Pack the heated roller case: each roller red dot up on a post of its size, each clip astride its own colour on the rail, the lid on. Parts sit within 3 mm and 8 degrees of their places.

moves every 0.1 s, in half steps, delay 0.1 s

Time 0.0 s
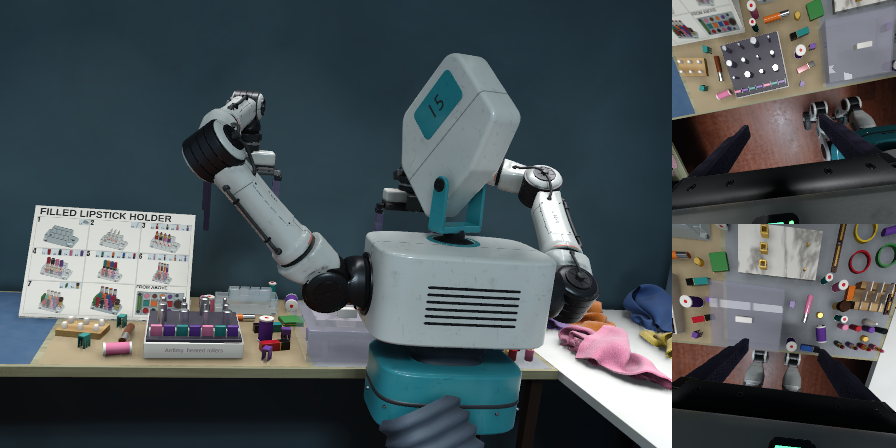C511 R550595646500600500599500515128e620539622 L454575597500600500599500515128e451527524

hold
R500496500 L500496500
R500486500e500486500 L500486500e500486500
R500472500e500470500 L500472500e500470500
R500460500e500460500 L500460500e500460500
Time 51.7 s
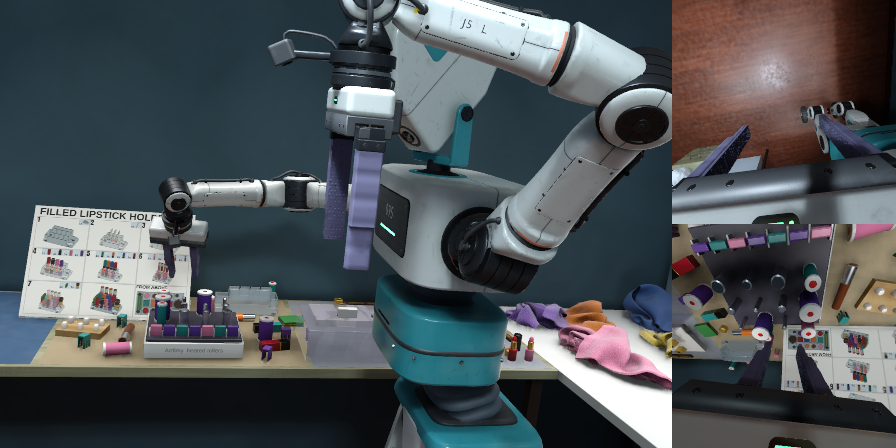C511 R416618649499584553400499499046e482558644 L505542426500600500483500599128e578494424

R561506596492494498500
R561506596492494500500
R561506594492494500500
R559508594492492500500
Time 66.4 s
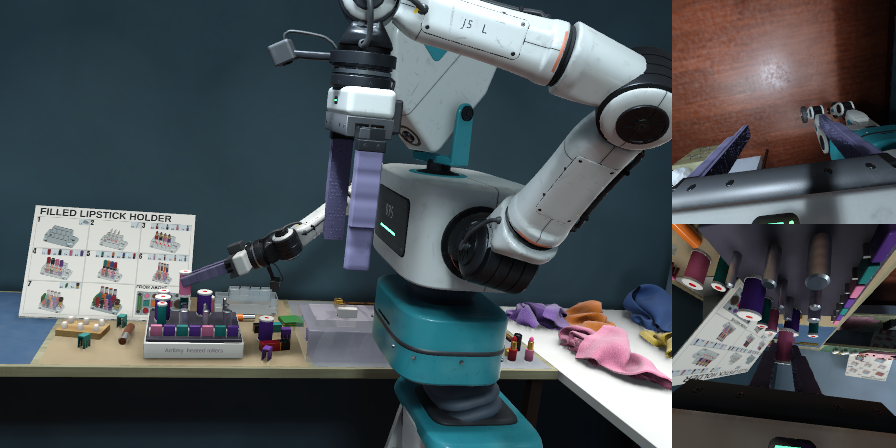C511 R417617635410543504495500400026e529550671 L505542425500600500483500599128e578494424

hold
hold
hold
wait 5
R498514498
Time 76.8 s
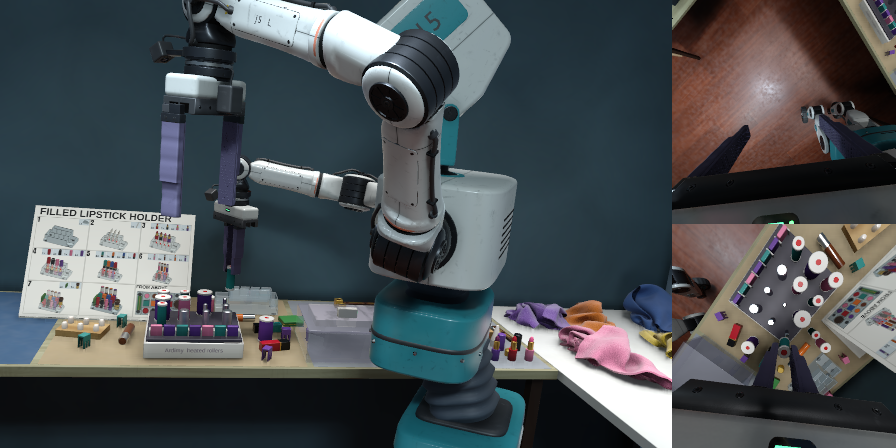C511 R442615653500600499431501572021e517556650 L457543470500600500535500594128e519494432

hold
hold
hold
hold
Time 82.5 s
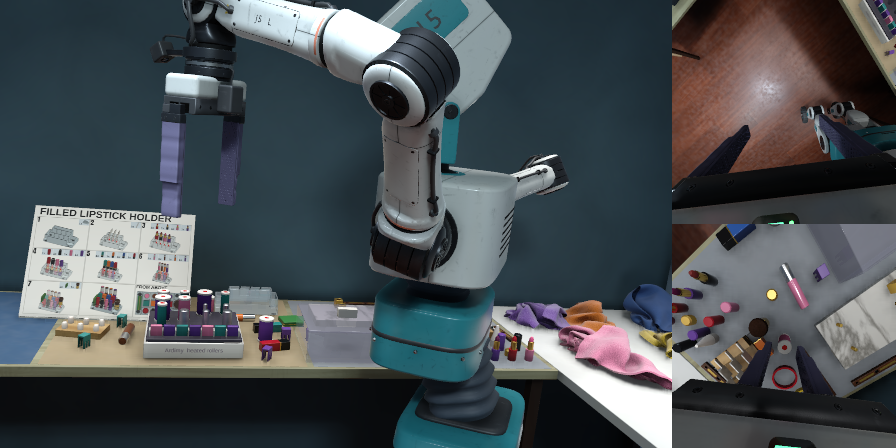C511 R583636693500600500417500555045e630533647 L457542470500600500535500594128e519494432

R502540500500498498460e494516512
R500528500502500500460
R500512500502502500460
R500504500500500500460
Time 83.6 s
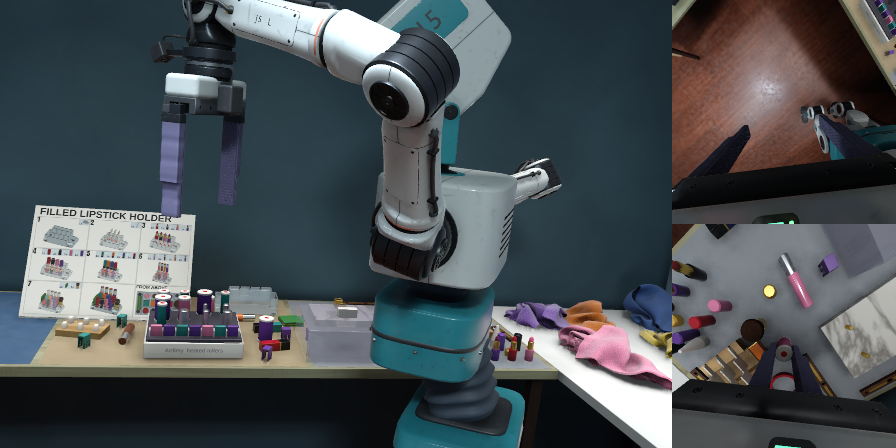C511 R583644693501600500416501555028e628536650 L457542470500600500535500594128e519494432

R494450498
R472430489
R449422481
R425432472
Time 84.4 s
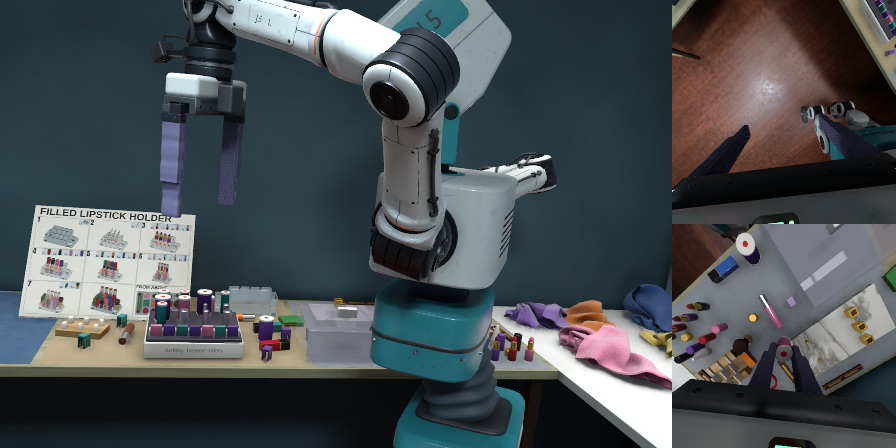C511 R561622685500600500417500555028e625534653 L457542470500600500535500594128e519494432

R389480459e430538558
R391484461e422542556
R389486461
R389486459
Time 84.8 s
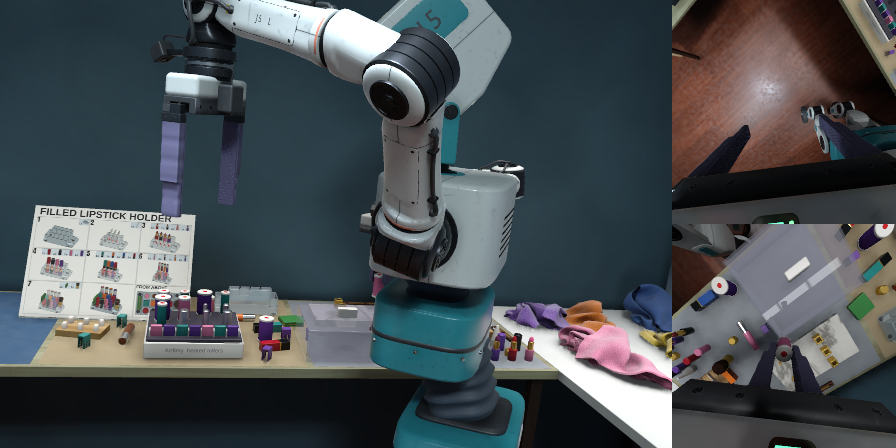C511 R536618676500600500416500554028e610543665 L457542470500600500535500594128e519494432

R389486459
R389488461500498502500
R389490461
R389492459e382530507
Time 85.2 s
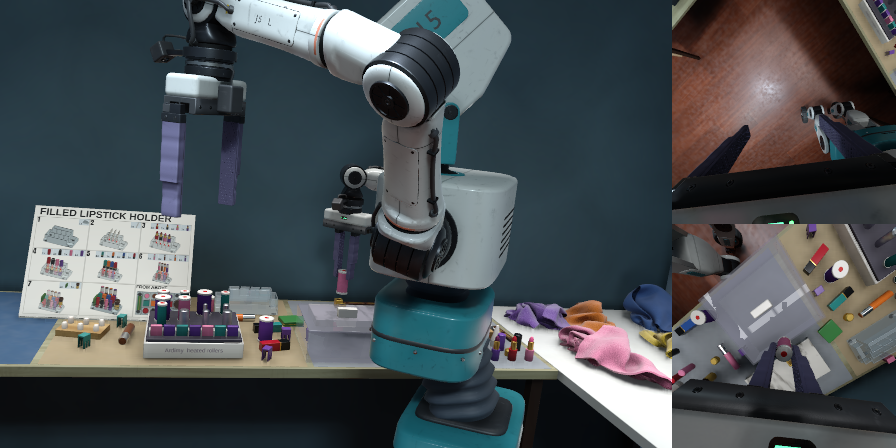C511 R511615667500600500416500554028e586554674 L457542470500600500535500594128e519494432

R389492459
R389494459
R389498459
R389502459
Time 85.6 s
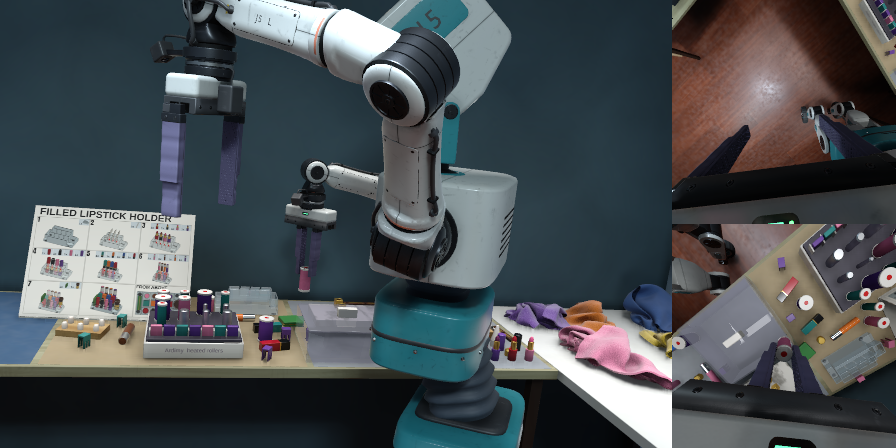C511 R487613658500600500416500554028e559560673 L457542470500600500535500594128e519494432

R389504459
R389506461
R391506463
R403508465
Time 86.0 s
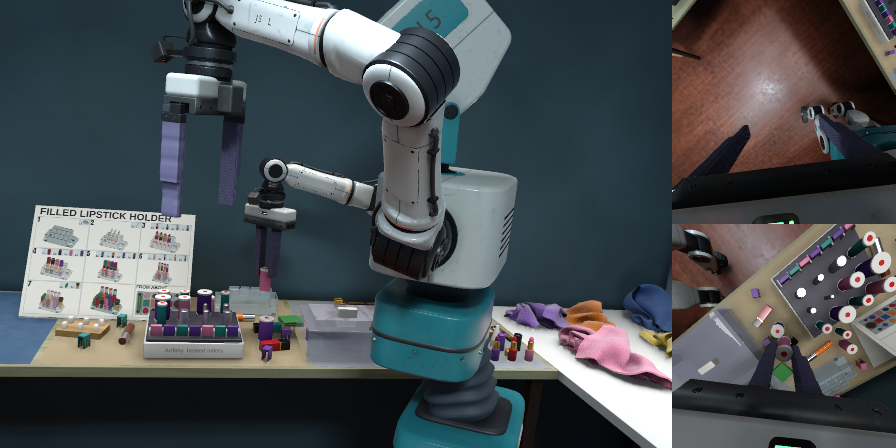C511 R462614648501600499416501554028e534562663 L457542470500600500535500594128e519494432

R421508472
R444506482
R468504491
R486502498
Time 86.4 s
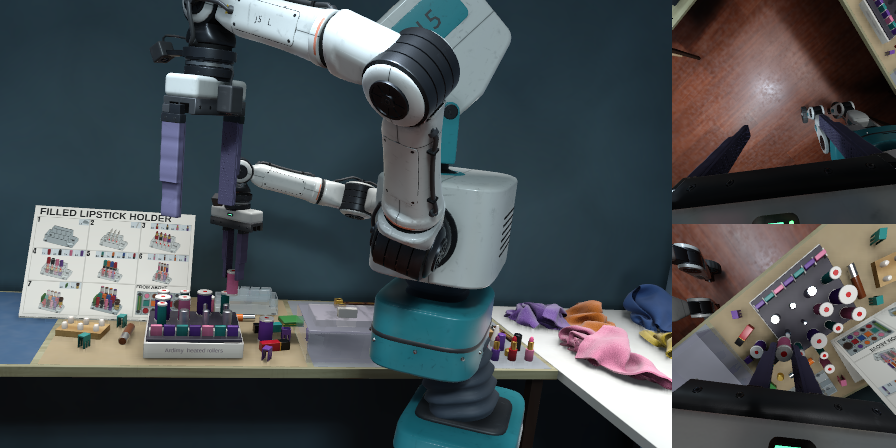C511 R445615642501600500416501554028e518560651 L457543470500600500535500594128e519494432

R496500502500498502500
hold
R500500500
hold
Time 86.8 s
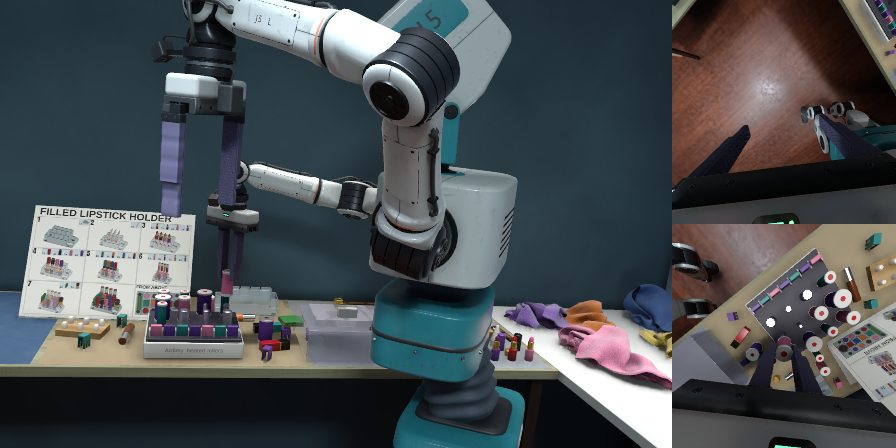C511 R443615641499600500415499553028e517560650 L457542470500600500535500594128e519494432

hold
R500520498
R500538496e500512500
R500546496e500514500
R500544500
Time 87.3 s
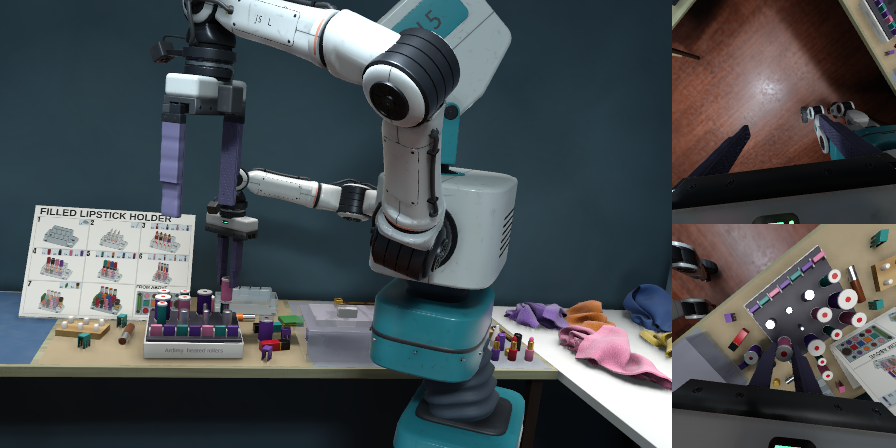C511 R443621641500600500415500553028e517562650 L457543470500600500535500594128e519494432

R500542500
R500538500
R500532500
R500524500500500500510
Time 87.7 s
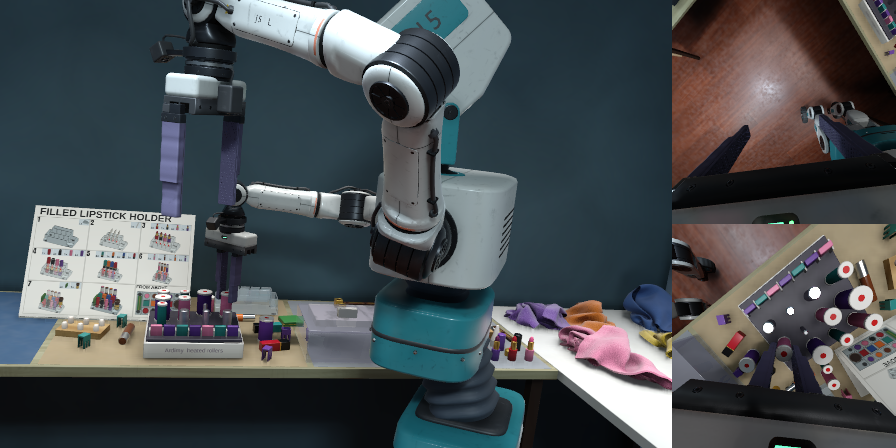C511 R443630641500600500415500553028e518566649 L457542470500600500535500594128e519494432

R500516500
R500508500
R500504500
hold
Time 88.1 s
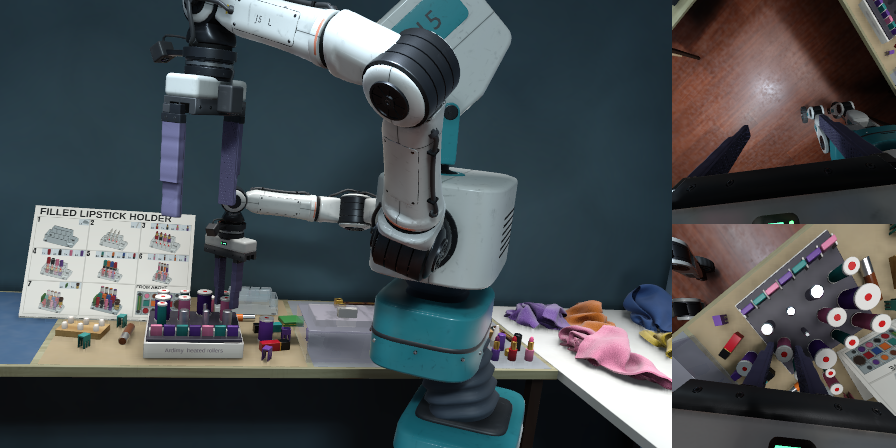C511 R443633641500600500415500553038e518567649 L457542470500600500535500594128e519494432

hold
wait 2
R500474500
R506450496
R533446477500502500500
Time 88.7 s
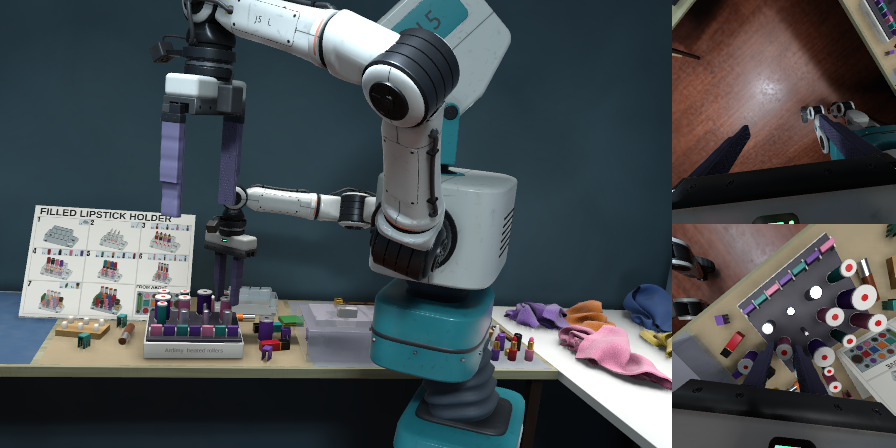C511 R443629640499600500415500553038e518567649 L457542470500600500535500594128e519494432

R565458458
R588478442500502500500e553508544
R598498435500504498523e555510540
R602510431498504498500
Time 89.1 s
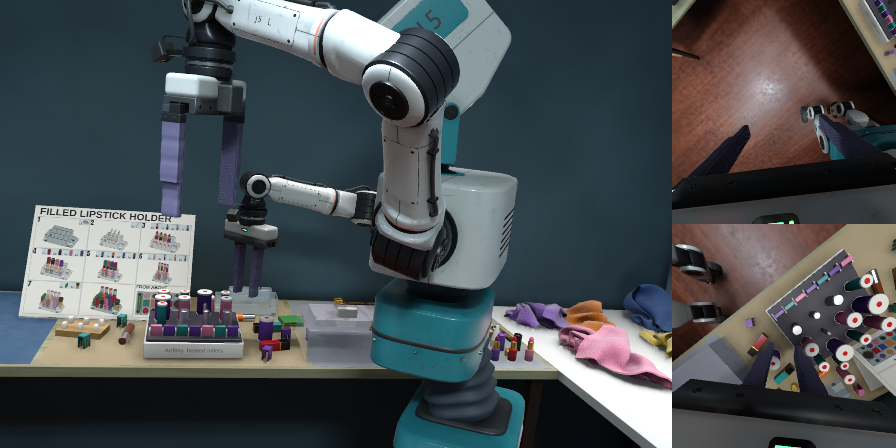C511 R458621630498600501416498554038e526566657 L457542470500600500535500594128e519494432

R604514429498504498500
R604518431498504498500
R600526435498504496500
R588530442
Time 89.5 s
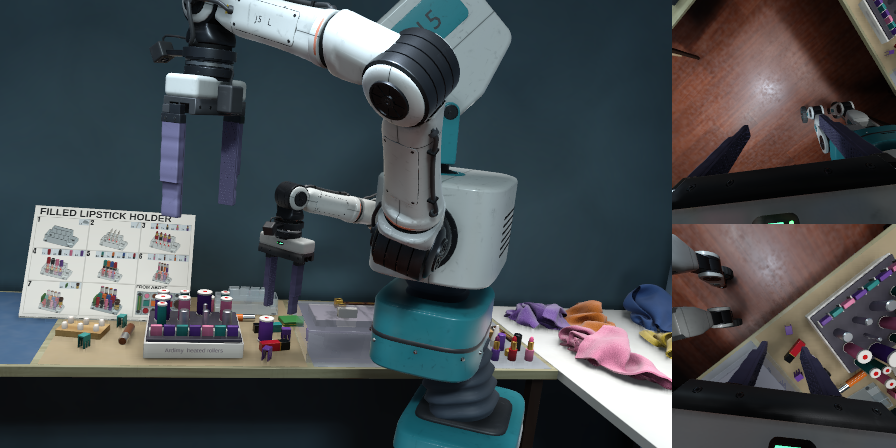C511 R480625615498600501418498557061e537570663 L457542470500600500535500594128e519494432

R571530450498502496500
R551524465498502498500
R531514479
R514506490
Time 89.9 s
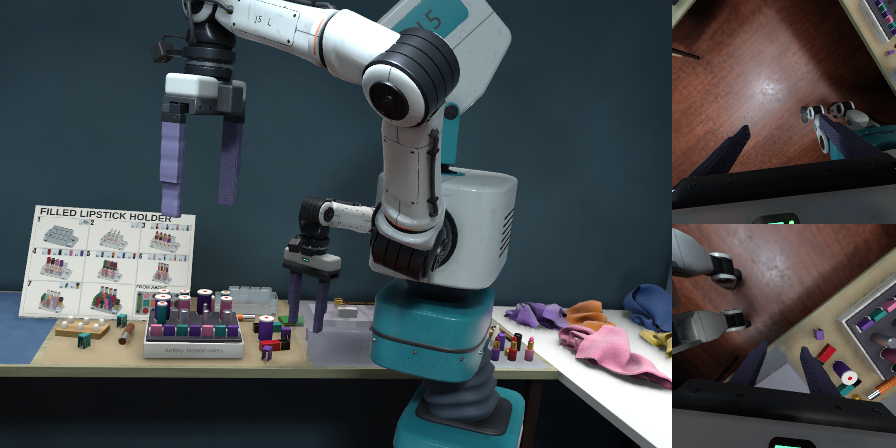C511 R494630606498600500419498558061e541575664 L457542470500600500535500594128e519494432

R504504496
hold
hold
hold
B500500494
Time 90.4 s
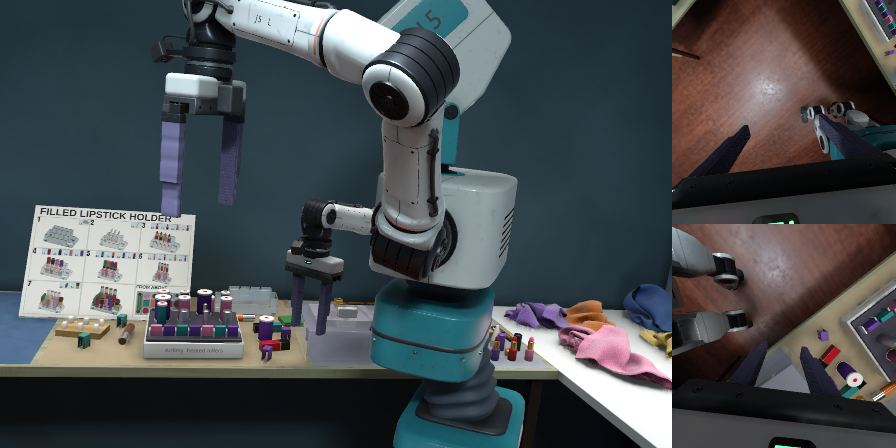C511 R495631606499600500419499558061e542575664 L457542470500600500535500594128e519494432

B500500483
B500500471
L500500502 B500500459
R502500502 L500500502 B500500449
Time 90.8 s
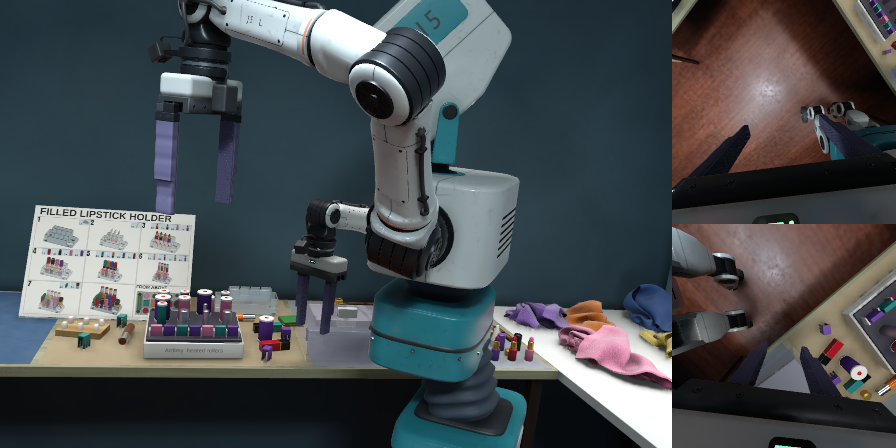C511 R499631609499600500422499562061e548575665 L454542475500600500540500592128e514494434

B500500441
L500500502 B500500435
B500500430
B500500426
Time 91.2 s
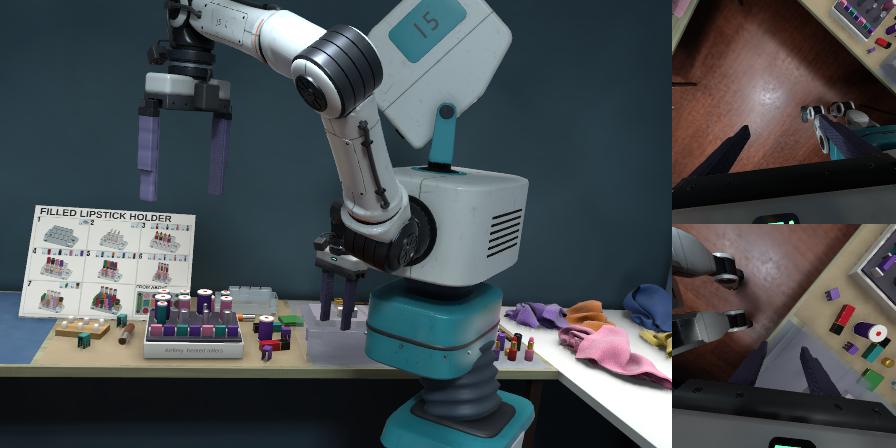C511 R513631619499600500434499575061e571575666 L445543496500600500555500583128e497494445

B500500425
L500500502 B500500426
B500500429
B500500434
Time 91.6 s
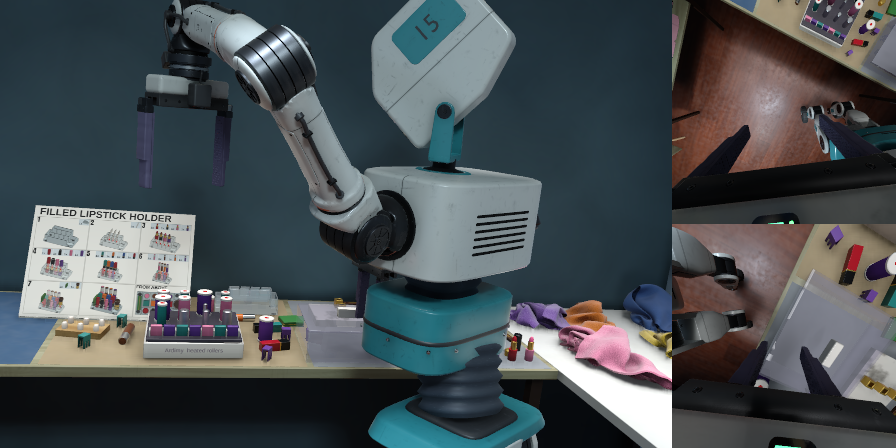C511 R533631629499600500453499588061e601575660 L439543525500600500573500568128e477494463

B500500441
L500500498 B500500450
B500500460
L498500498 B500500470
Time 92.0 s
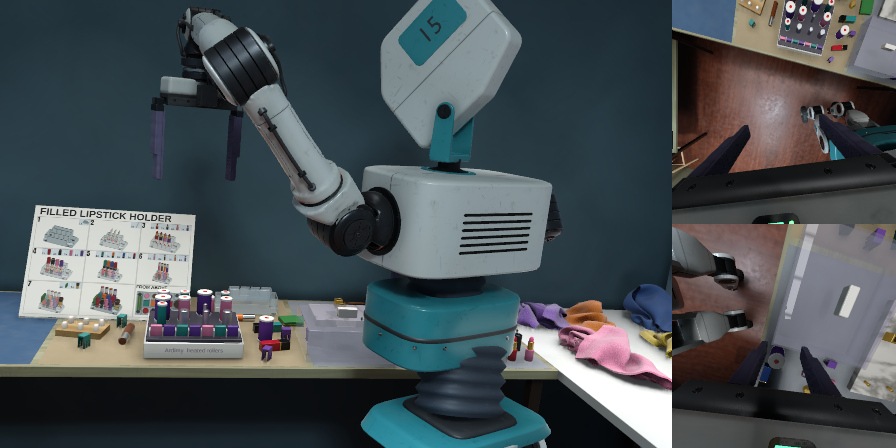C511 R551631633499600500470499595061e623575651 L439543548500600500584500554128e465494480

B500500482
R498500500 L500500498
L500500496
hold
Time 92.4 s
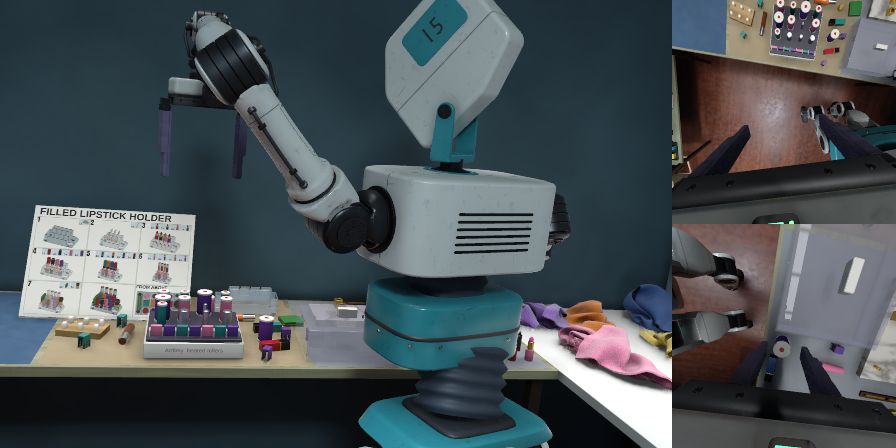C511 R557631634499600500476499597061e630575647 L440542556500600500588500548128e462494486

L500500500
hold
hold
hold
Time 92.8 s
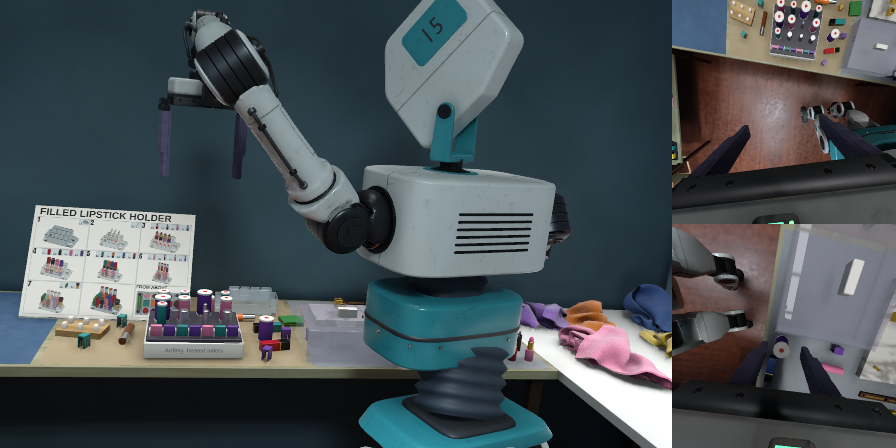C511 R556631634499600500476499597061e630575648 L440542555500600500587500549128e462494486

R516530502500504500500
R530558503500508498500
R522558503
R506546500500502500460
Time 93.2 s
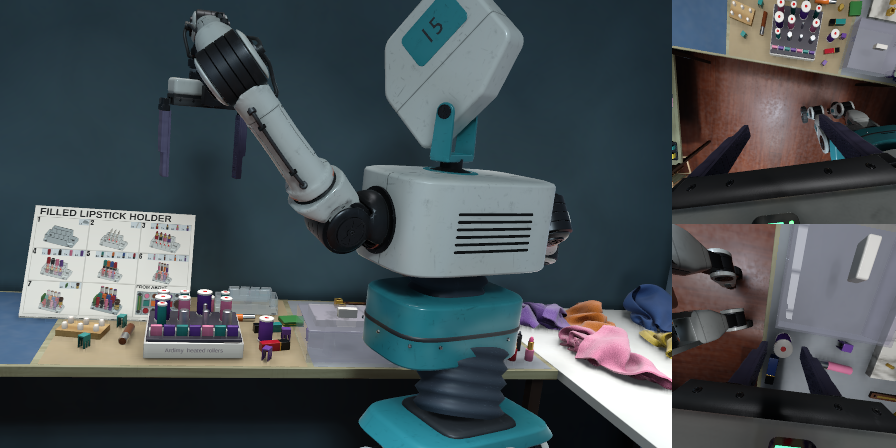C511 R560639634500600500479500598061e633577646 L440542555500600500587500548128e462494486

R500528500500502500460
R500512500500500500460
R500504500
R500502500500500500460
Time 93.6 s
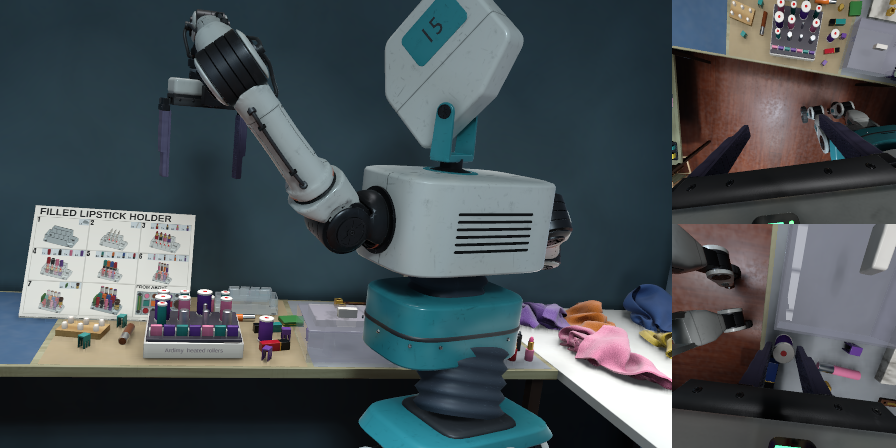C511 R561644634500600500480500598037e635580644 L440542555500600500587500548128e462494486

R500502500500500500490
R500502500500500500490
R500500500500500500490
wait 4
R502476500
R506448504
R523428519500502500500
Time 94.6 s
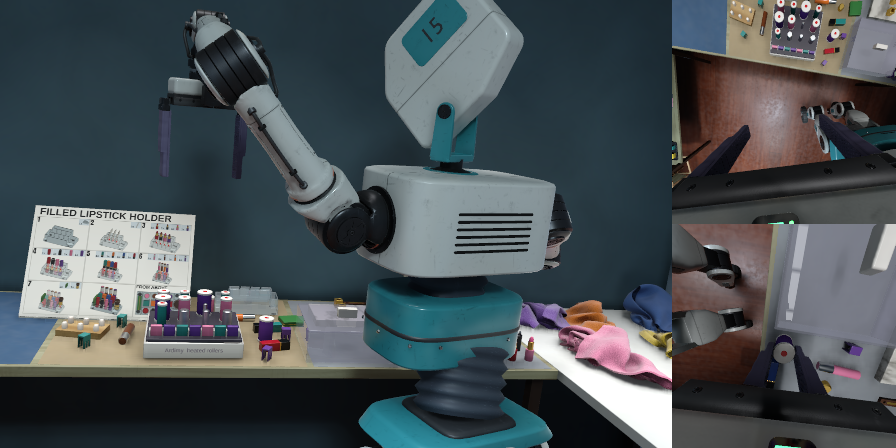C511 R561642634500600500480500598036e635579644 L440542555500600500587500548128e462494486

R545420533500506500500
R565428548500508500500
R578442558500508500500
R586452564500508500500
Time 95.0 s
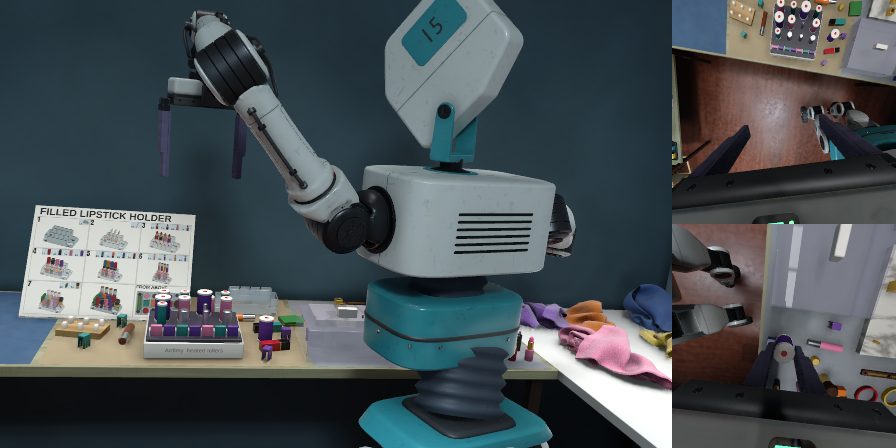C511 R570626641500600501483499599036e644570644 L440542555500600500587500548128e462494486

R590460569500508500500
R592466569500510498500
R592470569500510498500
R594476571500510500500
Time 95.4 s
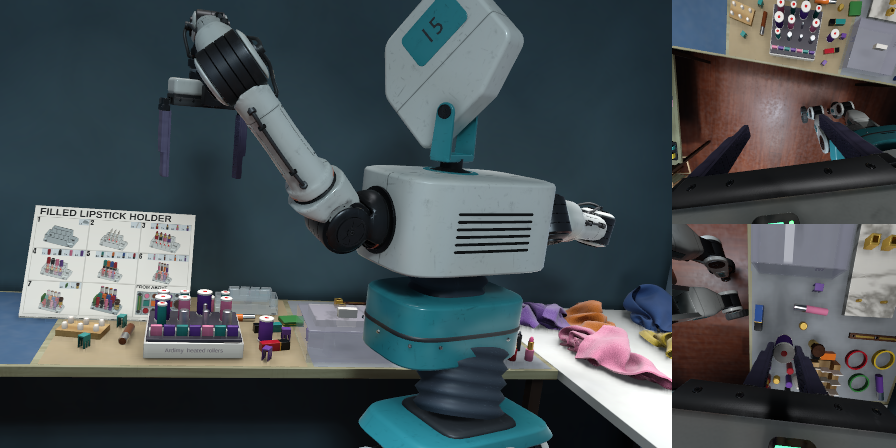C511 R590616656499600500490500600036e661560634 L440542555500600500587500548128e462494486

R592484571500510500500
R582492562502508498500
R569498552502506498500
R547500535502504498500
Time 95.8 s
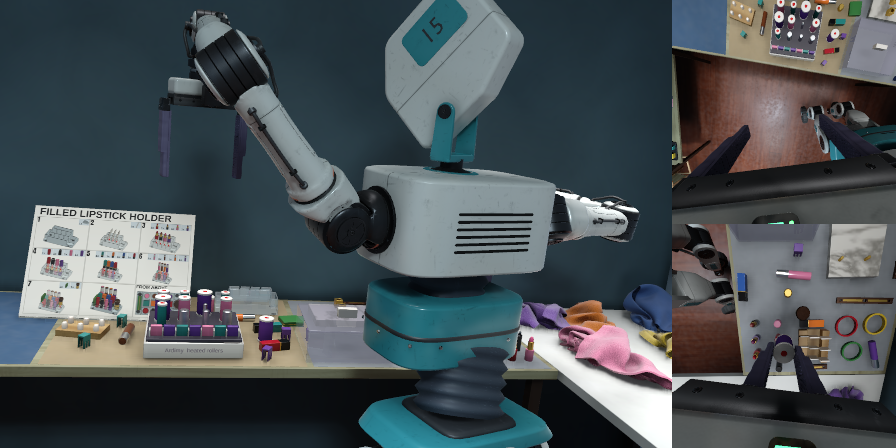C511 R610612671499600500497500600036e670554626 L440542555500600500587500548128e462494486

R529500521
R514500510
R504500504500502500500
hold
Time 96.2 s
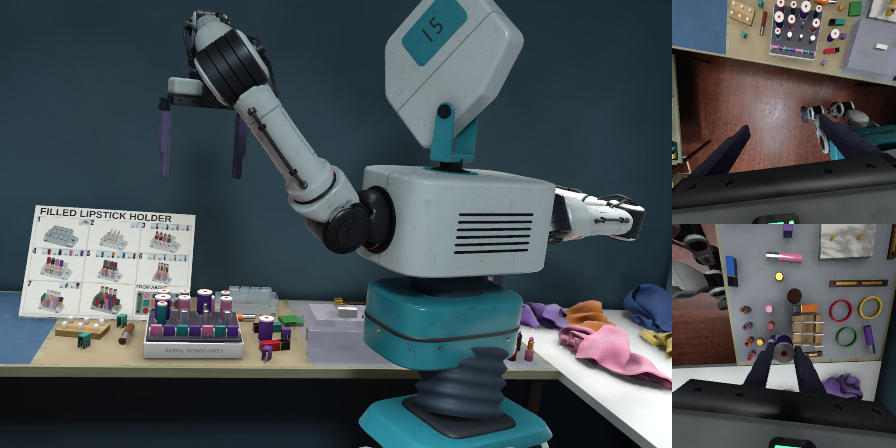C511 R617612676499600501499499600036e671553624 L440542555500600500587500548128e462494486

hold
hold
B500500504
B500500512
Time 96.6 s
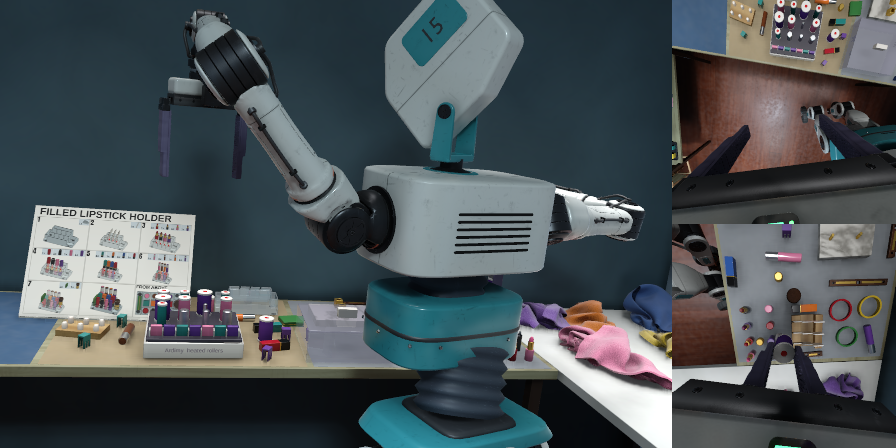C511 R617612677499600500499500600036e671553625 L440542555500600500587500549128e462494486

B500500521
R498500500 B500500528
L500500498 B500500536
R498500500 L500500498 B500500543
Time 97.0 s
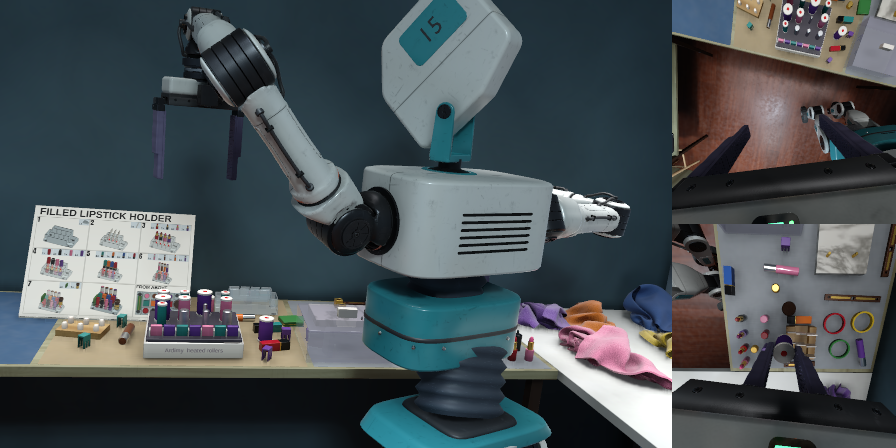C511 R607612680499600500492500600036e666554631 L439542546500600500584500555128e465494480

B500500550
B500500557
B500500562
R498498500 L500500498 B500500567
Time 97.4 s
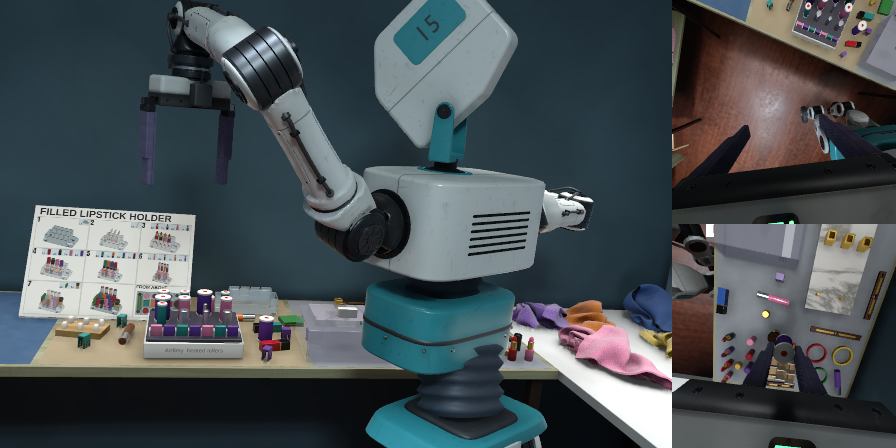C511 R582612685499600500476500597036e650554646 L439542525500600500574500568128e475494465

B500500571
B500500575
B500500577
B500500579
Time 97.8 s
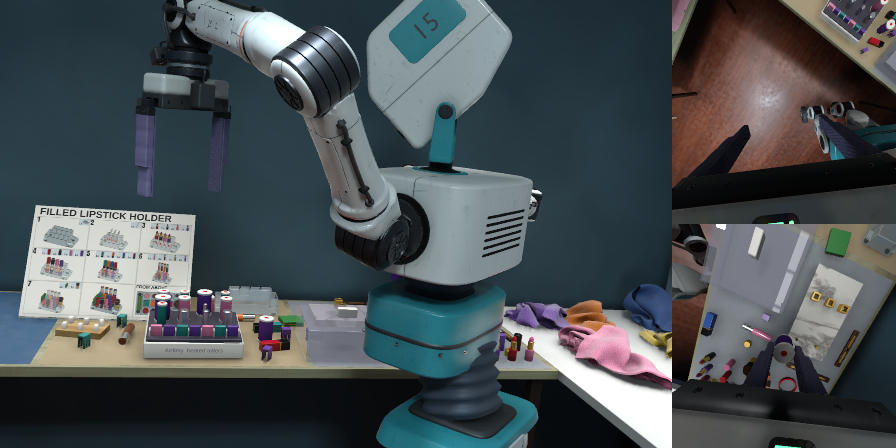C511 R548612686499600500455500589036e624554662 L445542497500600500557500582128e493494447

B500500580
B500500580
B500500579
B500500578
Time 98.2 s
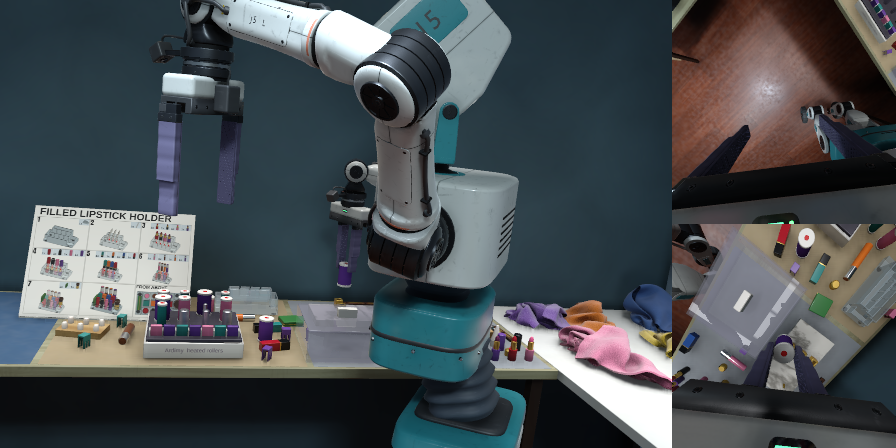C511 R512612677500600500434500575036e591554673 L458542469500600500534500594128e517494433

B500500575
B500500572
B500500568
B500500563
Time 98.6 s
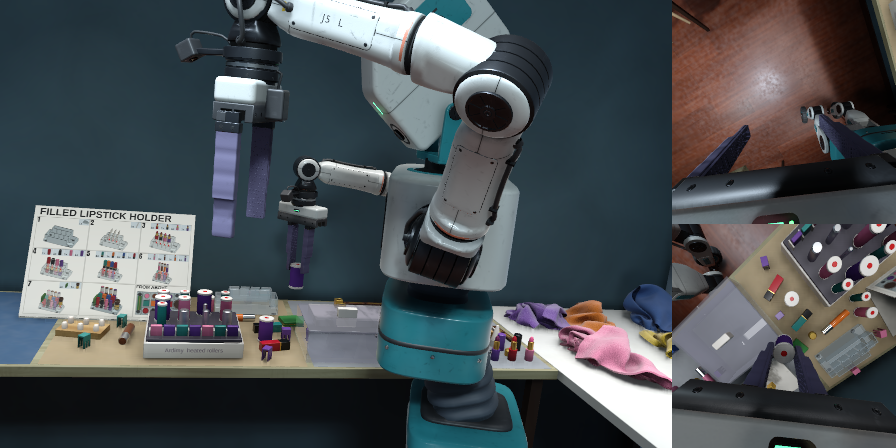C511 R481612661500600500419500558036e558554675 L476542447500600500512500599128e543494425

B500500557
B500500551
B500500544
R502500502 B500500537
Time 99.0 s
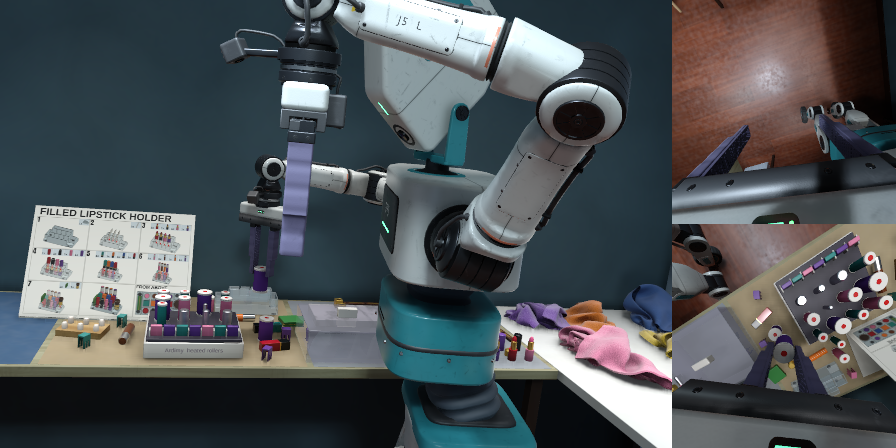C511 R461612645500600500410500543036e533554672 L493542433500600500495500600128e563494423

L498500500 B500500529
B500500521
L498500502 B500500513
R502500502
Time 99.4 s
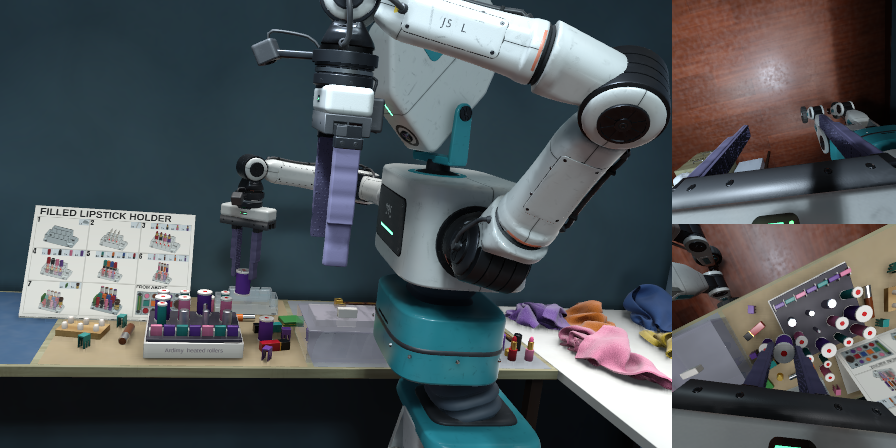C511 R452612637500600500407500536036e521554669 L501542428500600500486500599128e574494423

hold
hold
hold
hold
R485506482500496500500
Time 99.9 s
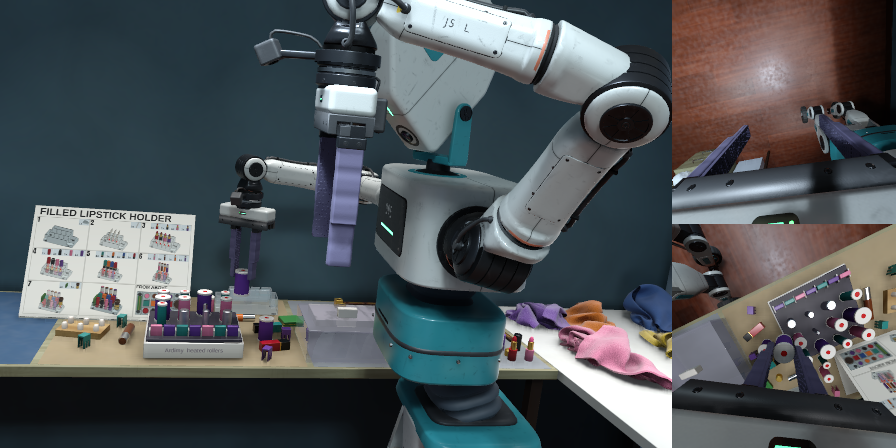C511 R452612637499600500406500535036e520553669 L502542428500600500486500599128e574494423

R469514465500492500500
R467516463500492500500
R475514469500492502500
R486508484
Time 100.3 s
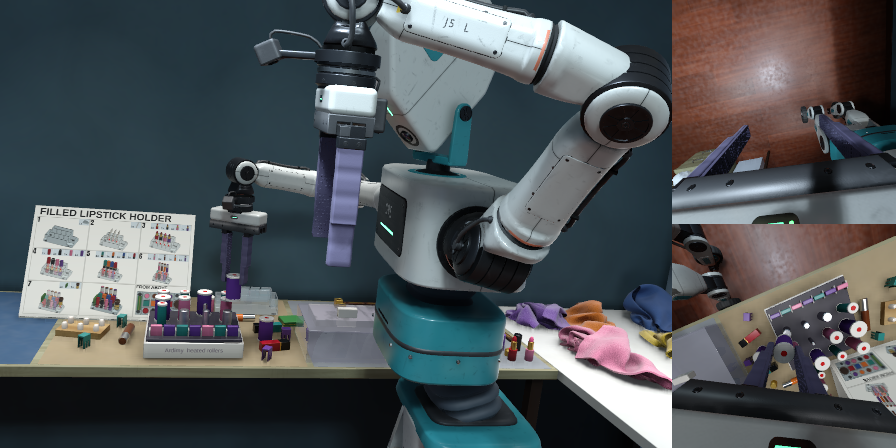C511 R447615631500600499405500531036e513557666 L501543428500600500486500599128e574494423

hold
R500500500500500500500
hold
hold
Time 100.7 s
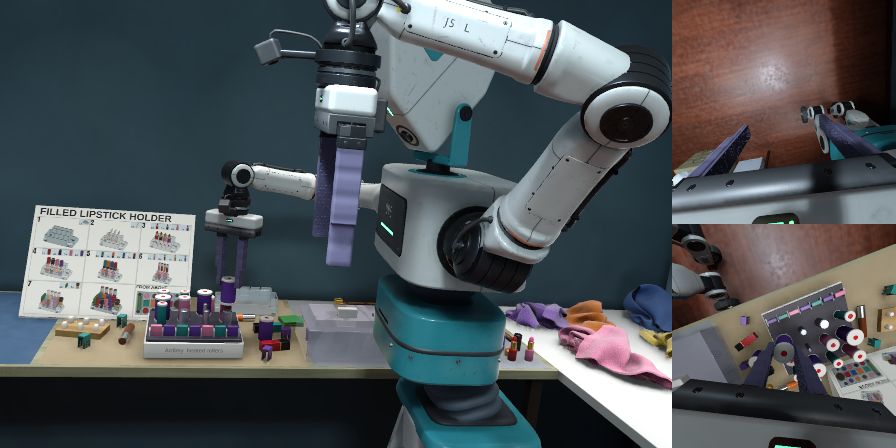C511 R445616629499600500404499529036e511558665 L502542428500600500486500599128e574494423

R500514500500500498500
R502532500
R502542500
R500544500
